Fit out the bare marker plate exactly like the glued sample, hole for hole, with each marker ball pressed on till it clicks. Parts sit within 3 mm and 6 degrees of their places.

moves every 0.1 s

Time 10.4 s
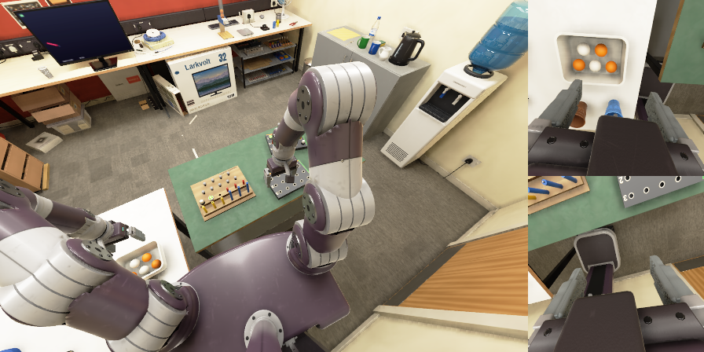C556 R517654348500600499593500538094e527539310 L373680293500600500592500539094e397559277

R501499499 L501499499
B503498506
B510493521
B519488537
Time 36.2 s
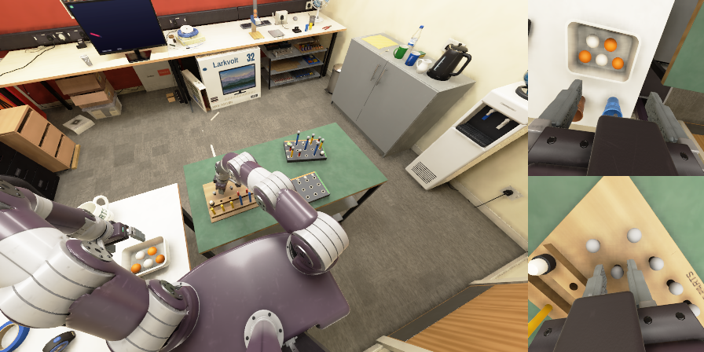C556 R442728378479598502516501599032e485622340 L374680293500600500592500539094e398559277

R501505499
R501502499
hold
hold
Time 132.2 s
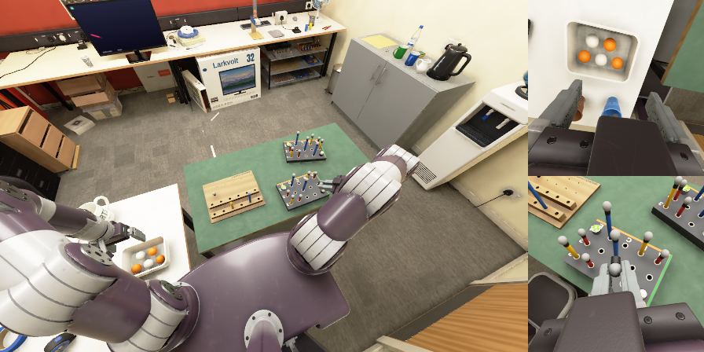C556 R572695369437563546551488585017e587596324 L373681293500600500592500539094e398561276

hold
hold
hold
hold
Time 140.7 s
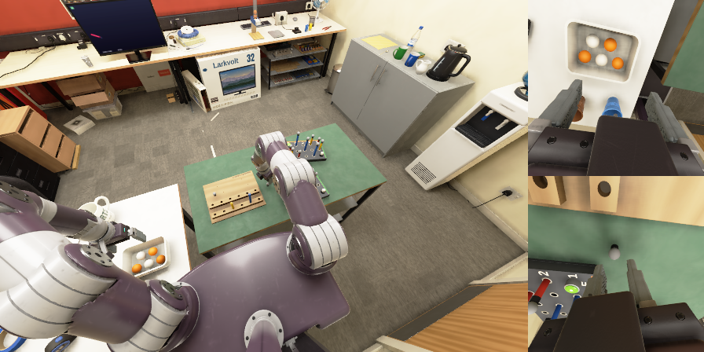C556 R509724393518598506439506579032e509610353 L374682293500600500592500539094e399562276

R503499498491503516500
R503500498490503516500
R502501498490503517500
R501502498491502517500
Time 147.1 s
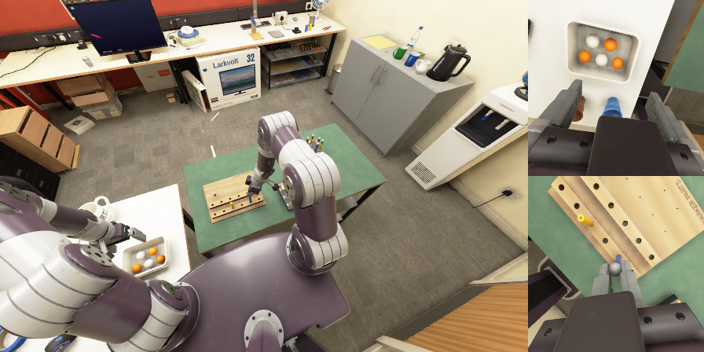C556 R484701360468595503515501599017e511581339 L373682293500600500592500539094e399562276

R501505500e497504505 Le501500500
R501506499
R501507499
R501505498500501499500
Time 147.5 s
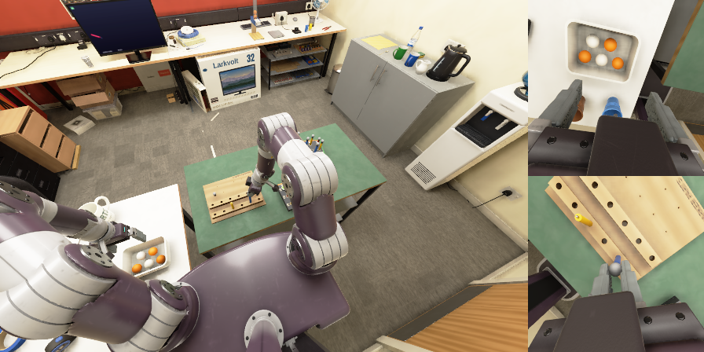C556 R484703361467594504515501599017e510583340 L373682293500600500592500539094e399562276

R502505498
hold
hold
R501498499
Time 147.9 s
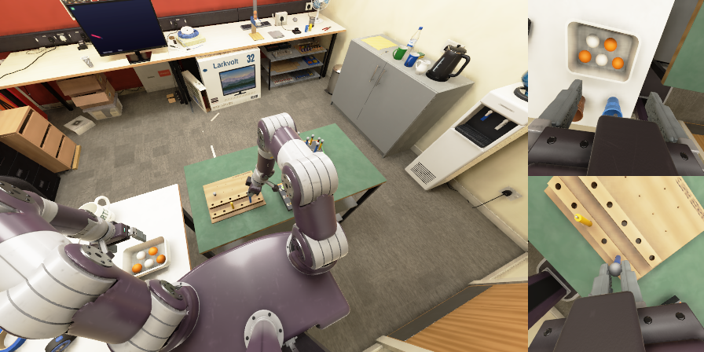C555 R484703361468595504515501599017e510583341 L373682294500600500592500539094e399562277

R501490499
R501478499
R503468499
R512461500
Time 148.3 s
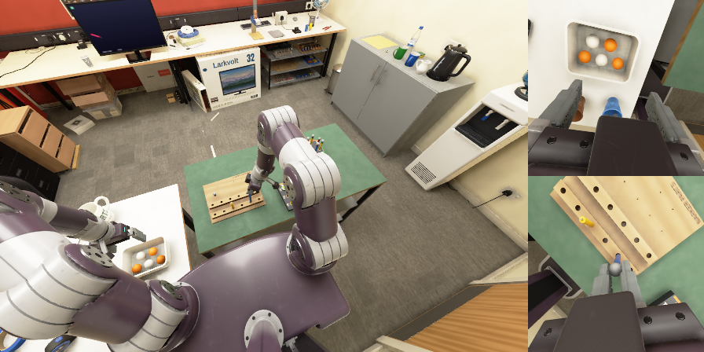C556 R484697360469595504516501599017e511574338 L373682293500600500592500539094e399562276

R522459502
R534467504
R545478505
R551487506
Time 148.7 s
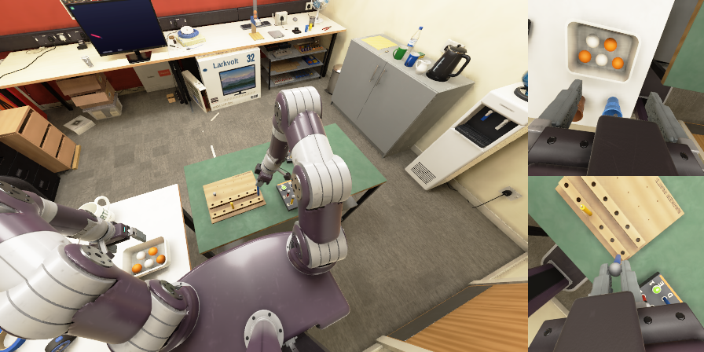C556 R498680363468595504515501599017e522562336 L373682293500600500592500539094e399562276

R553494506500500500500
R553498505
R553501505
R553502506
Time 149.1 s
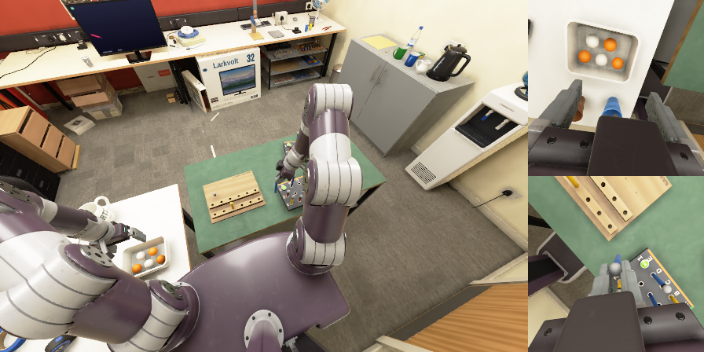C556 R520679366467594504515501599017e538561337 L373682293500600500592500539094e399562276

R553503506
R553503506
R553503505
R552504505
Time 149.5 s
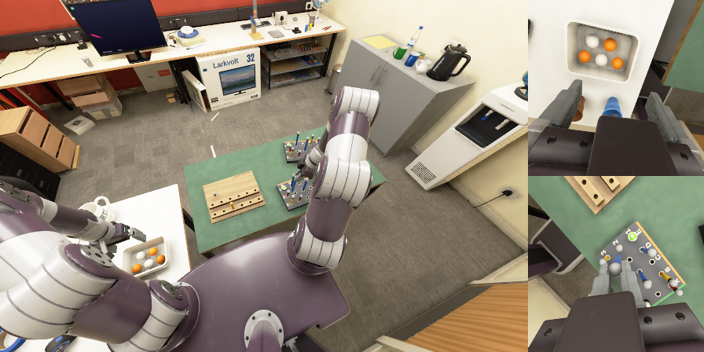C556 R543680369467594504515501599017e553564337 L373682293500600500592500539094e399562276

R552506505
R552509505500501500500
R550513505
R543520504
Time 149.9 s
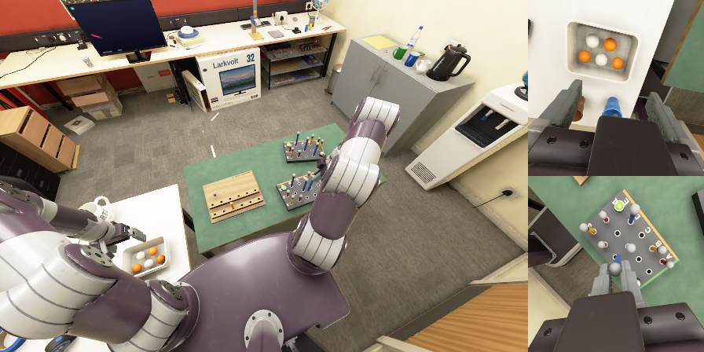C556 R564684372466594504516501599017e567572338 L373682293500600500592500539094e399562276

R534525503
R521524502
R510520500
R503511499
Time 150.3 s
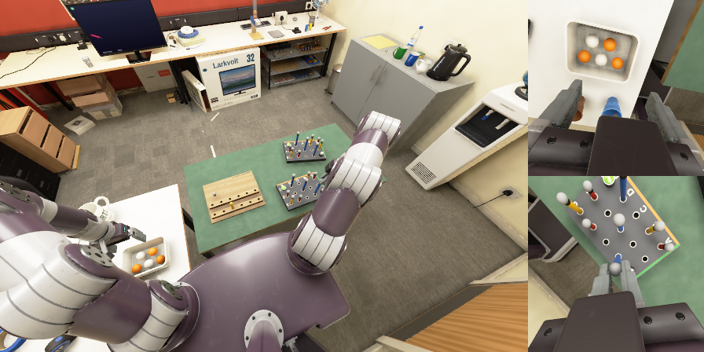C556 R574695373467594504516501599017e574582340 L373682293500600500592500539094e398562276

hold
hold
hold
hold
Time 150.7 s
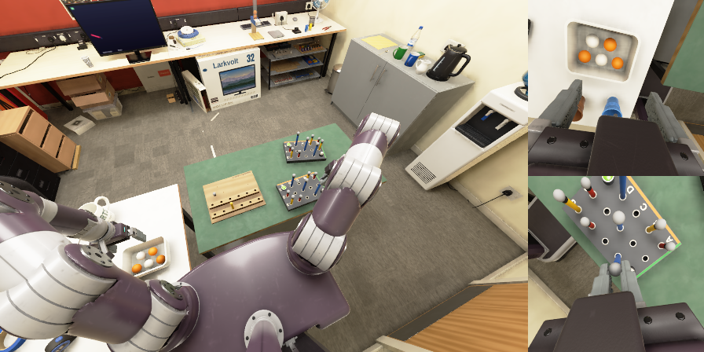C556 R574696373467594505516501599017e574583340 L373682293500600500592500539094e398562276

R500502498
R499504497501500499500
R499506498
R500508499500500499500
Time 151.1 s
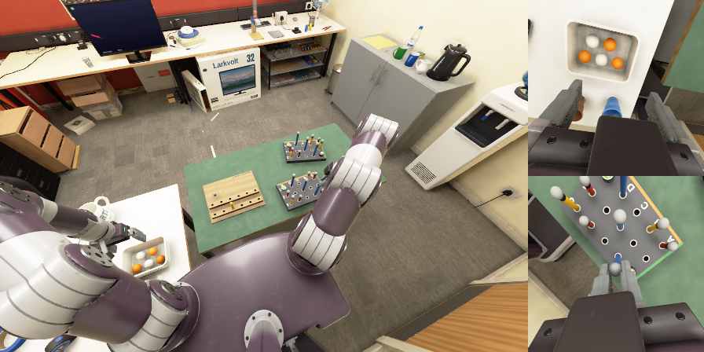C556 R574698373468595505516500599017e574584340 L373682293500600500592500539094e398562276

R500510499
R500510499
R500508499
R500506498
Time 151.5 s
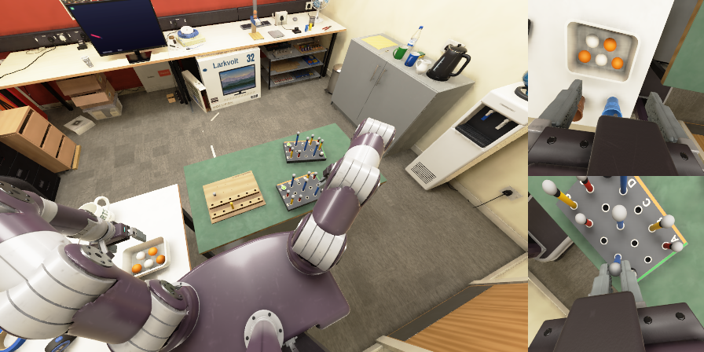C556 R574703373468595505516501599017e574588341 L373682293500600500592500539094e398562276

R500503498
hold
R500500499
hold
R500500499500500500515
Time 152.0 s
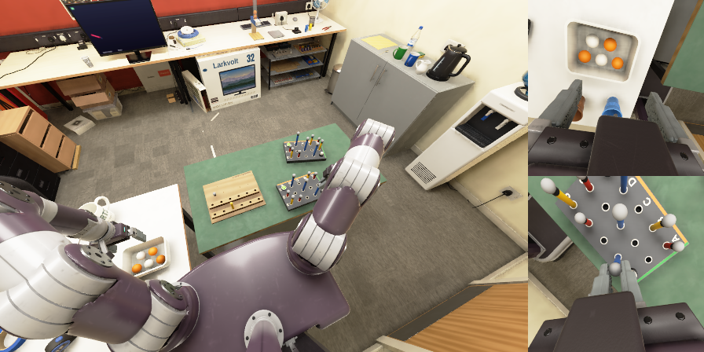C556 R574703373468595505516500599017e575589341 L373682293500600500592500539094e399562276

hold
hold
hold
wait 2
R500492499
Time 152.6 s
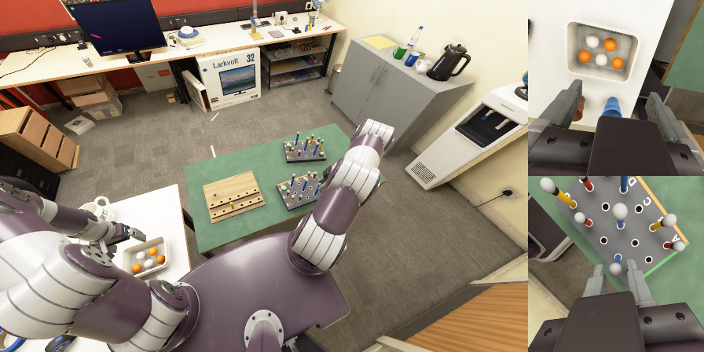C556 R574703372468595505516500599032e575589341 L373682293500600500592500539094e398562276

R498485499
R491480498
R481480497
R466488494
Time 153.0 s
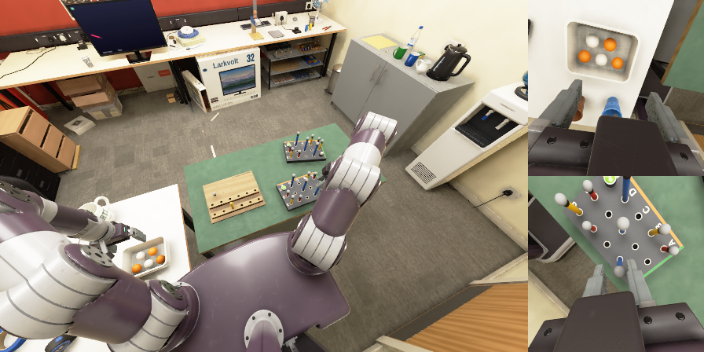C556 R570696372469595505516500599032e571581340 L373682293500600500592500539094e398562276

R453497492
R447503491
R447506491
R448508490
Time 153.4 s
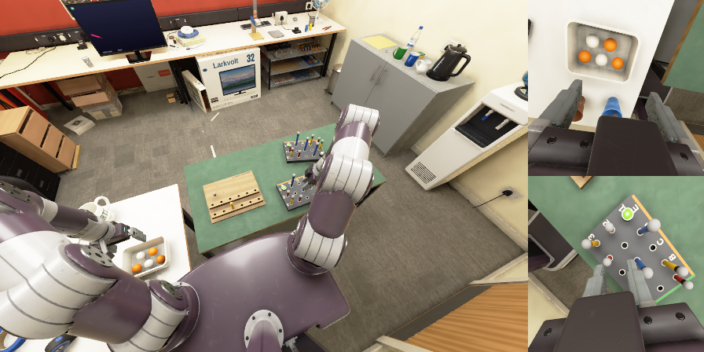C556 R551697369469595505516500599032e558578343 L373682293500600500592500539094e399562276

R447509490
R447510491
R448510492e463507505 Le501500500
R448509494501499501500e461509500 Le500501500
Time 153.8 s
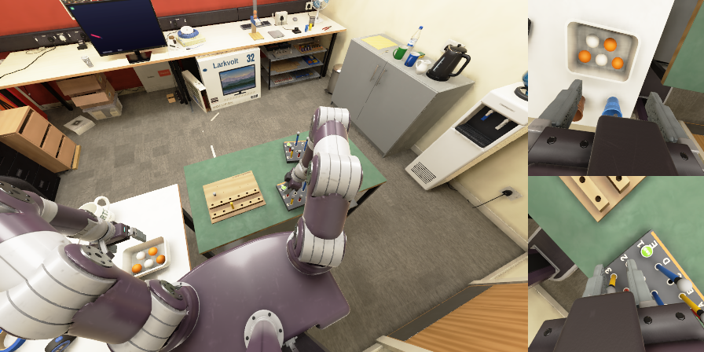C556 R526702365469595505516500599032e542580345 L373682293500600500592500539094e399562276

R447510495e460512493 Le499500500
R447510497e460513492 Le498500500
R447509498
R447509500
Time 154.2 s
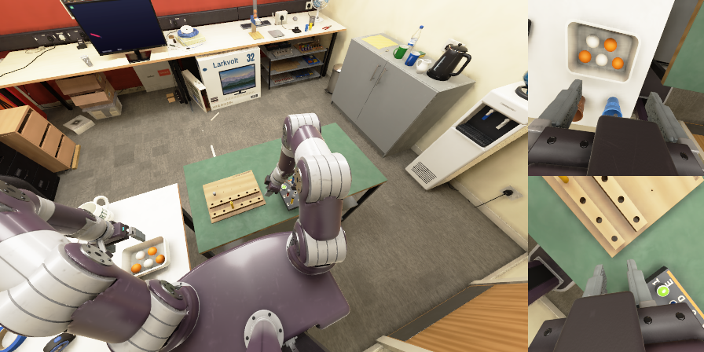C556 R503705364469595505515500599032e524584342 L373680293500600500592500539094e399560276

R447510502
R447510505
R447510506
R448510507
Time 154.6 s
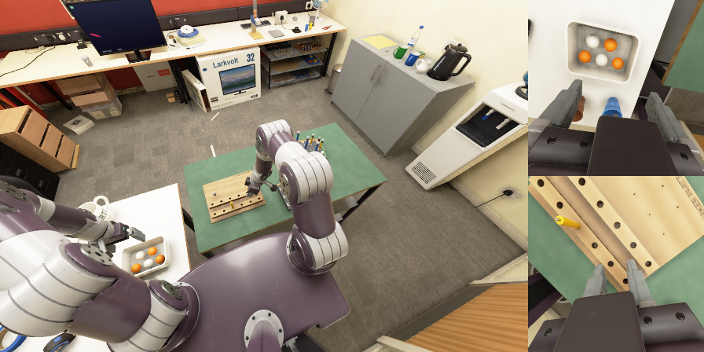C556 R480710365469595504515500599032e507590341 L373680293500600500592500539094e399560276

R448509509
R448509510
R448510510
R448510510
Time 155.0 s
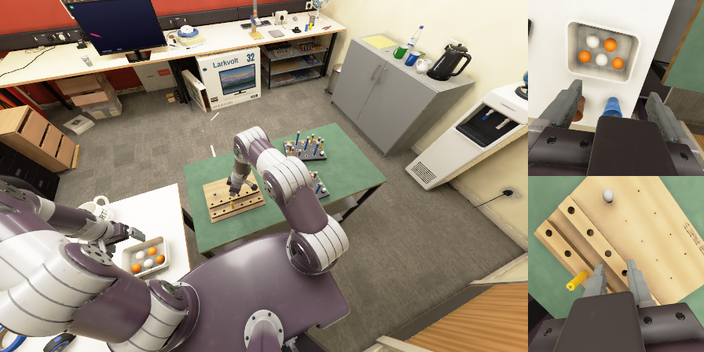C556 R457715369469595504515500599032e492597342 L374680293500600500592500539094e399560276

R448510511
R451511510
R457511509
R468510507
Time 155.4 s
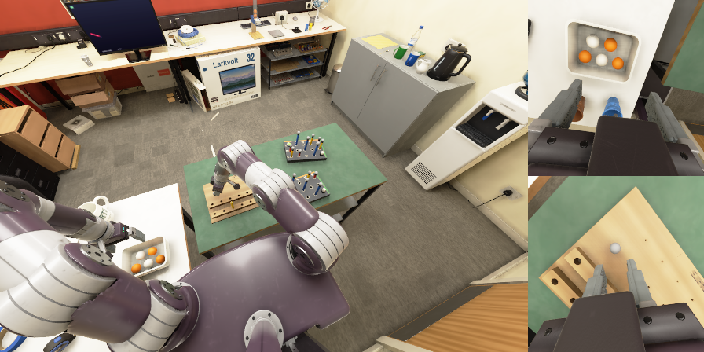C556 R436720372469595504515501599032e482609339 L374680293500600500592500539094e399560276

R479509505
R489505503
hold
R501499501501500501500
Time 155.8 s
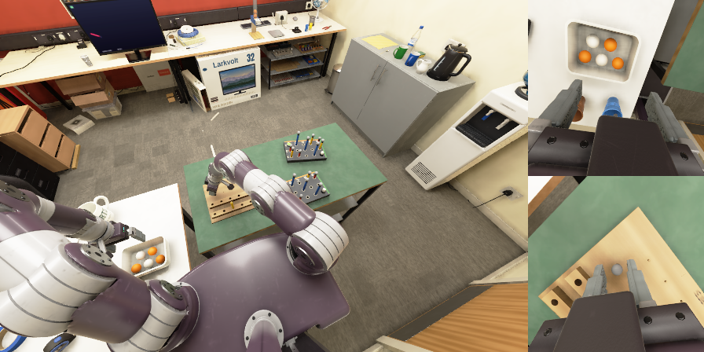C556 R430722374469595504515501599032e480616338 L374680293500600500592500539094e399560276

hold
hold
hold
hold
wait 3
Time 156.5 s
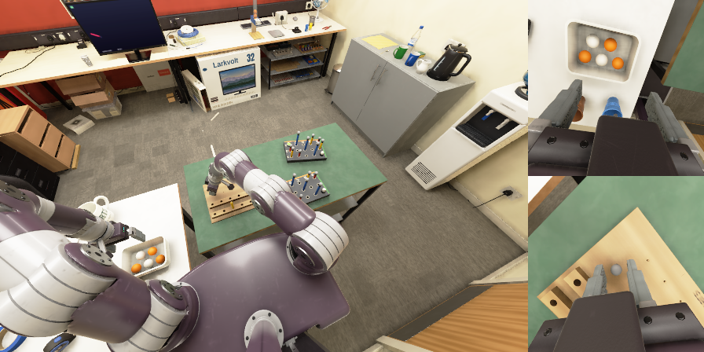C556 R430722374468595505515500599032e480616338 L374680293500600500592500539094e399560276

R501509499
R501518498
R501517498
R502511499
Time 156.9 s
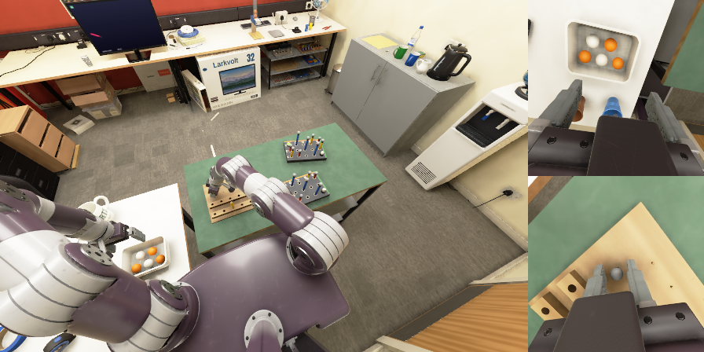C556 R430729374468595505515500599032e480622337 L374680293500600500592500539094e399560276

R502506499
hold
hold
R501499499500500500468
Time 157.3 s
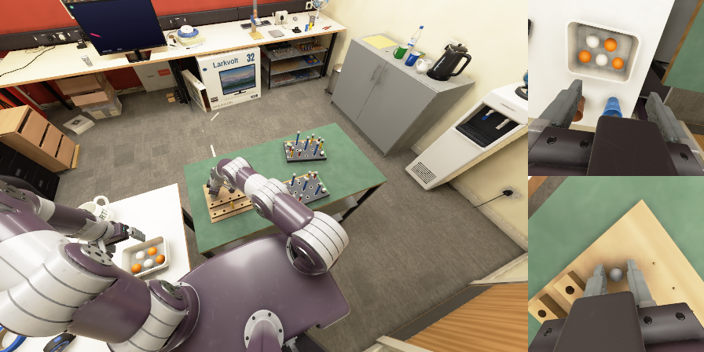C556 R430730374468595505515500599032e481624337 L374680293500600500592500539094e399560276

hold
hold
hold
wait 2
R501492499
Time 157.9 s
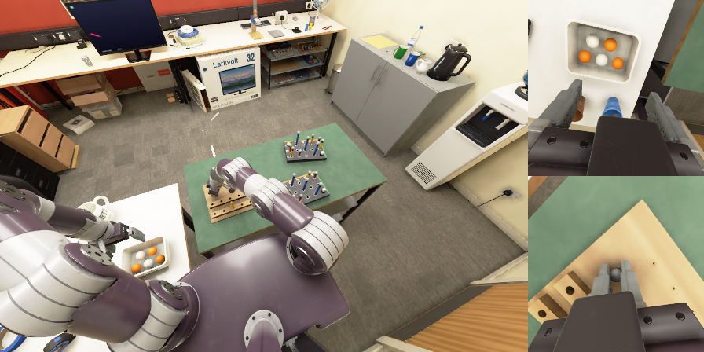C556 R430730373469595505515500599017e481625337 L374680293500600500592500539094e399560276

R502485499
R508478494500498500500
R515474489500496500500
R524472482499495500500
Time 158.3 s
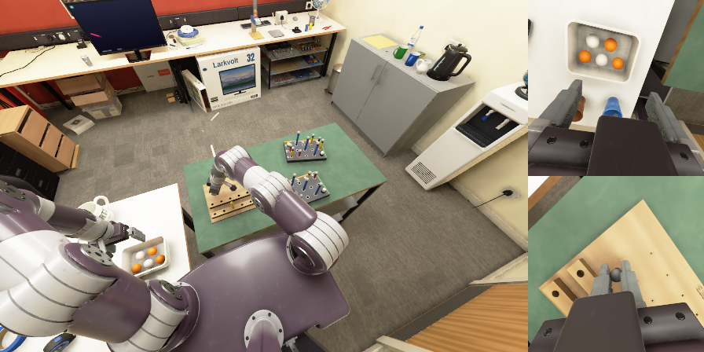C556 R434720370468595504512499599017e480612338 L374681293500600500592500539094e399560276

R531471475499495500500
R536472471499494500500
R538475470499494499500
R536479471499494499500e516468495
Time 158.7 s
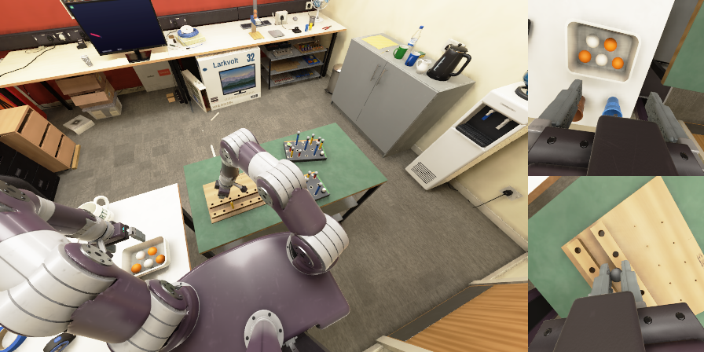C556 R447710361467594502505499600017e486593337 L374680293501600500592500539094e399560276

R533483473499494499500e513475495
R526490479499496500500
R519497485499497500500
R511499491
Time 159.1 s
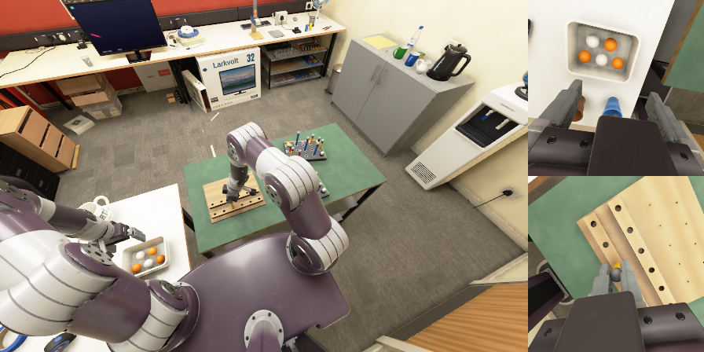C556 R458706352468595499498500600017e491586334 L373681293500600500592500539094e399561276

hold
hold
hold
R502502500
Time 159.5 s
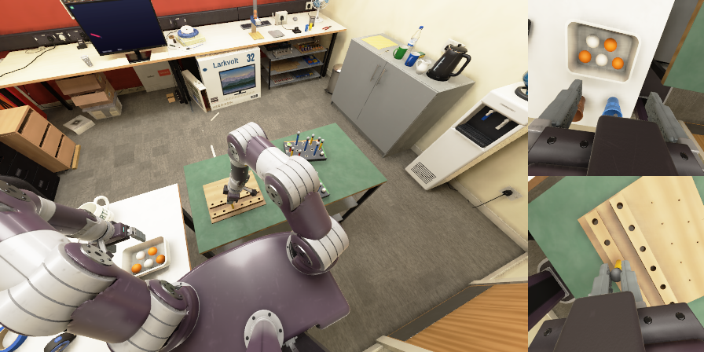C556 R458706351468595499498500600017e492586334 L374681293500600500592500539094e399561276

R503505500
R502507499
R501507500
R501507500
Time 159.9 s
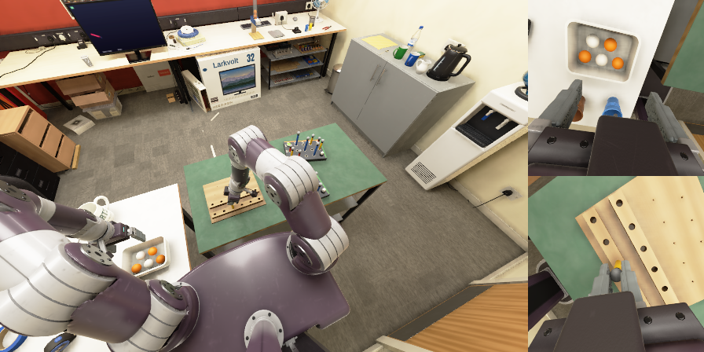C556 R459709351468595499498500600017e492589335 L374681293500600500592500539094e399561276

R502507499
R502505499
hold
hold
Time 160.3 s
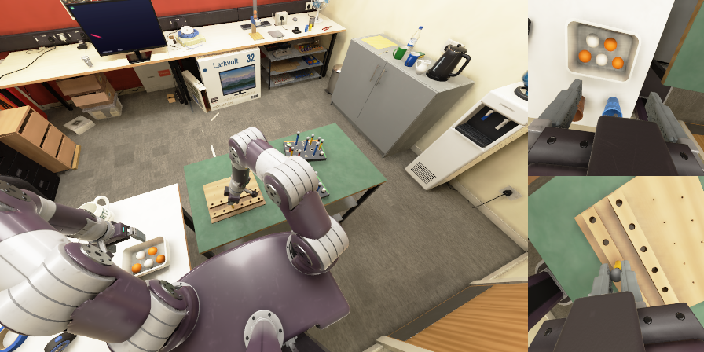C555 R459710352467594499498500600017e492590335 L373681293500600500592500539094e398561277

hold
R502497499
R502489499
R501477499
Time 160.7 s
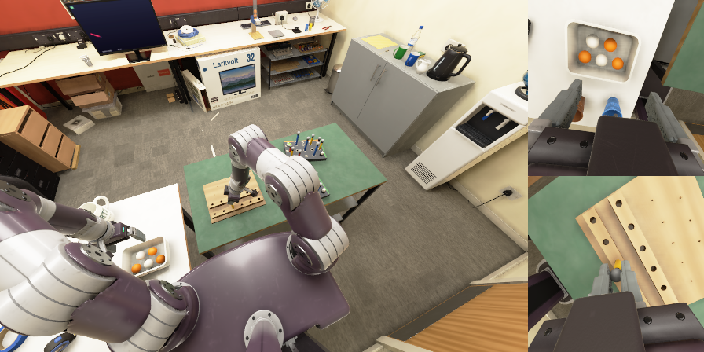C556 R459706351468595499498500600017e492588334 L374681293500600500592500539094e399561276

R503467499
R512459498500501500500
R523457498
R535464497500502500500
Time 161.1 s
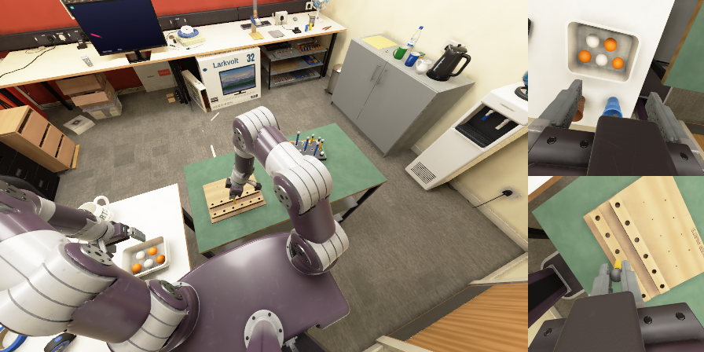C556 R466689352467594501499499600017e498572331 L374681293501600500592500539094e399561276

R545473496
R551481495499501499500e533478500
R554488494499502499500e535484501
R555493495e536489501
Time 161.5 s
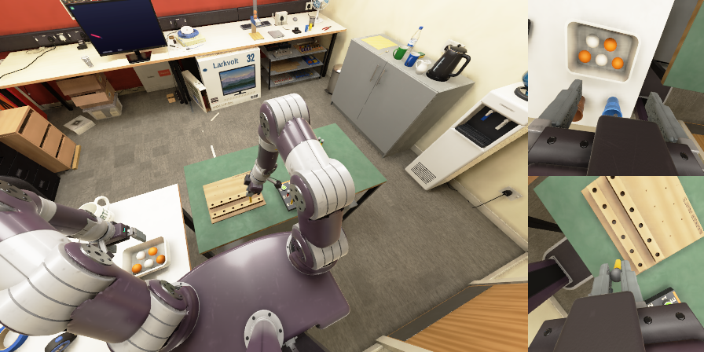C556 R487682350467594501502499600017e512563330 L373681293501600500592500539094e398561276

R555495495500501499500e536493501
R555495497500502499500e537494502
R555497499e538496502
R555497503499502499500e538497502
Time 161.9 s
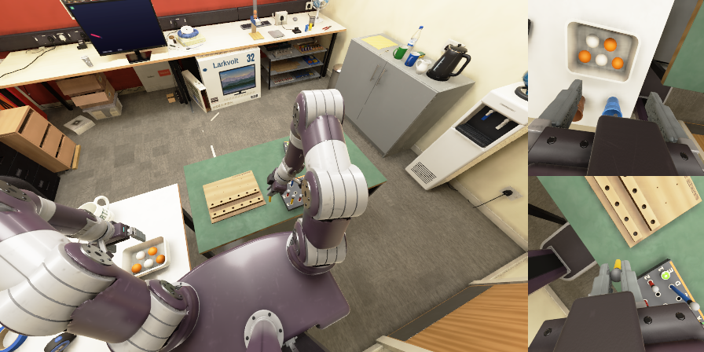C556 R510680350467594502505499600017e529560330 L373681293500600500592500539094e398561276

R554496507499502499500e538499503
R554496511500502499500e537498506 Le500500501
R553497515500502499500
R551497519500502499500
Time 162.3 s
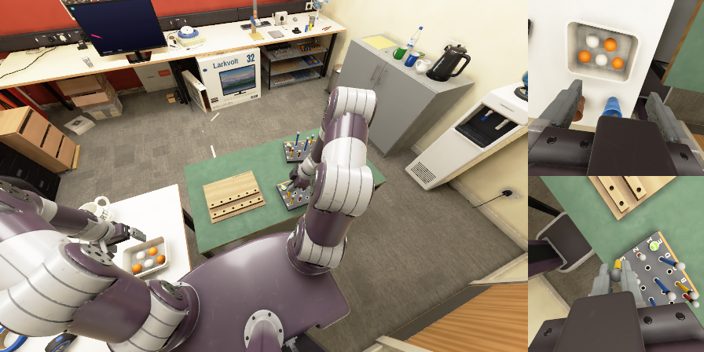C556 R533680356467594503507500600017e546560332 L373682293500600500592500539094e398562276

R549496523500502499500
R548496526500502499500
R546496529
R544497531500502499500
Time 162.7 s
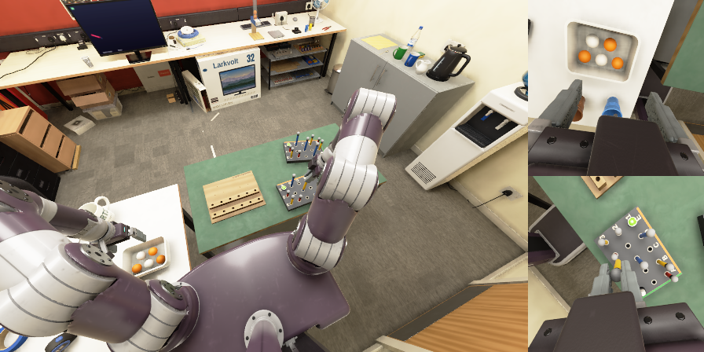C556 R553678368467594503510500600017e558563334 L373682293500600500592500539094e398562276

R544500532
R543506532501502500500
R541512531501502500500
R537522528501502499500
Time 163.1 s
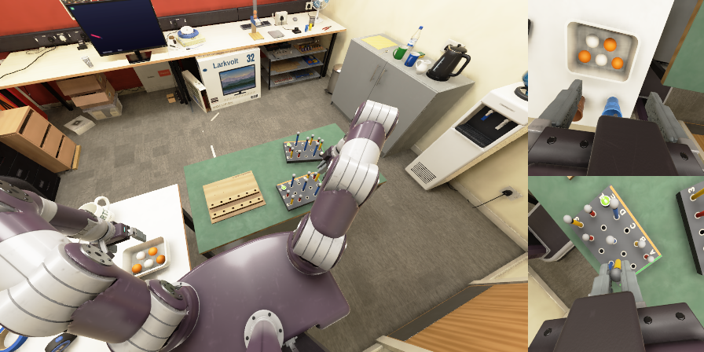C556 R569681381467594504512500599017e567574339 L373682293500600500592500539094e398562276

R532532523501503499500
R522539516
R514540510501502499500
R507533505
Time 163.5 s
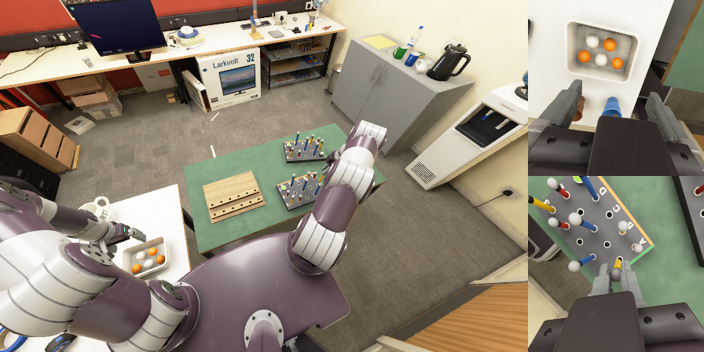C556 R579698389467594505515500599017e573593344 L373682293500600500592500539094e398562276

R502523501
R500512499
R500503498
hold
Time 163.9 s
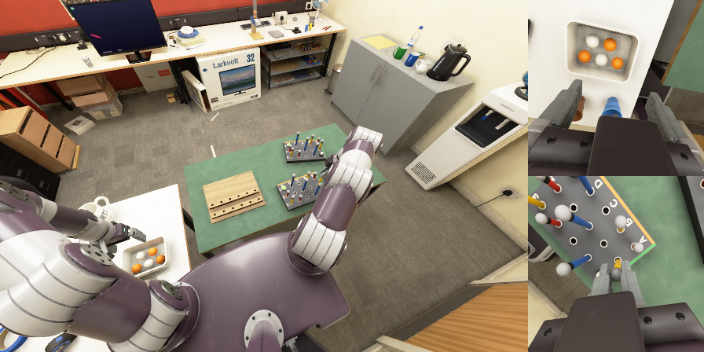C556 R580703389468594506515499599017e574599345 L373682293500600500592500539094e398562276

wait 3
R499499499
hold
R499499498
hold
hold
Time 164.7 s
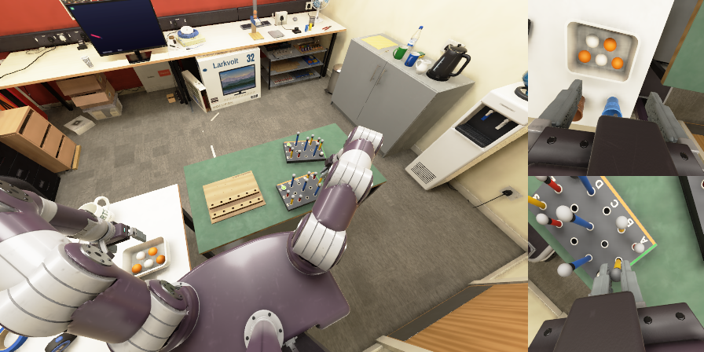C556 R579703389468594505515499599017e574598345 L373682293500600500592500539094e398562276

hold
R499501500
R499504500
R499506500500501499500
R500508499
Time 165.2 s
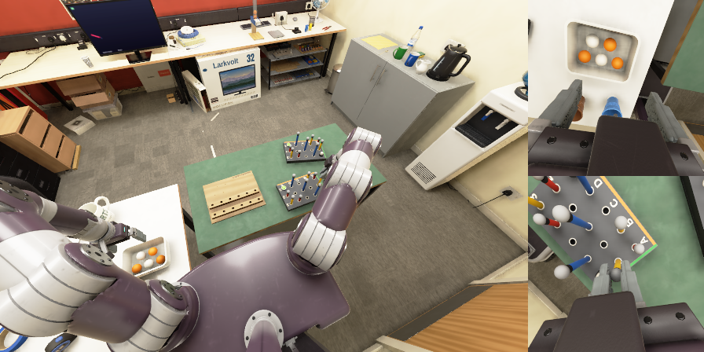C556 R579705389468595505515500599017e574600346 L373682293500600500592500539094e398562276

R500509499
R500510499
R499509498
R500506499
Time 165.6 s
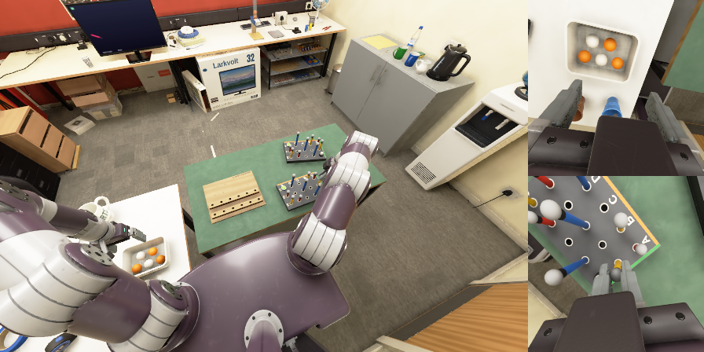C556 R579710389468595505516500599017e574604346 L373682293500600500592500539094e398562276

R500503499
hold
hold
R500500499500500500515
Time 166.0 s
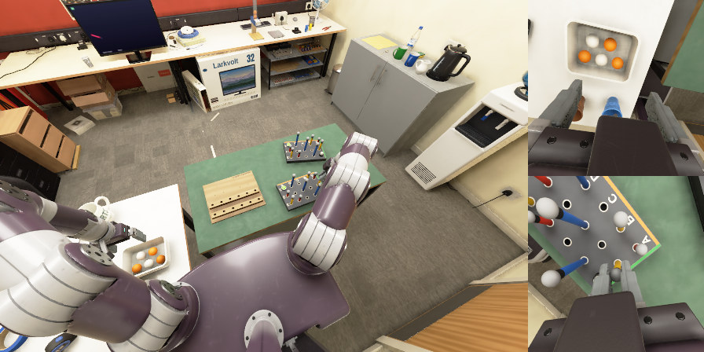C556 R579711389469595506516499599017e574605346 L373682293500600500592500539094e398562276

hold
hold
hold
hold
hold
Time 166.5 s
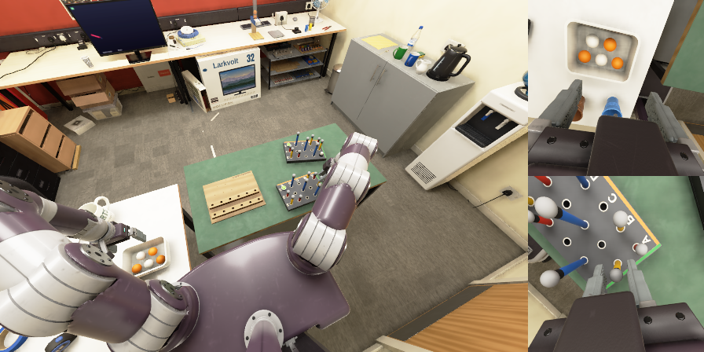C556 R579711389468595506516500599032e574605346 L373682293500600500592500539094e398562276

R499492499
R500485498
R503478496
R508473492
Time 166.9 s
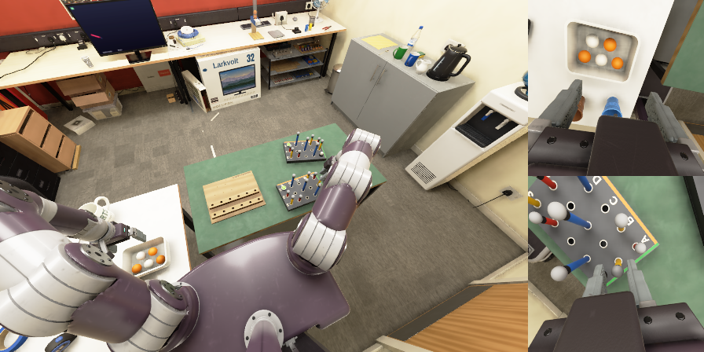C556 R580705388469595506516499599032e574600345 L373682293500600500592500539094e398562276

R515468485
R522466478500499500540
R524467476500499500540
R522470478499500501540
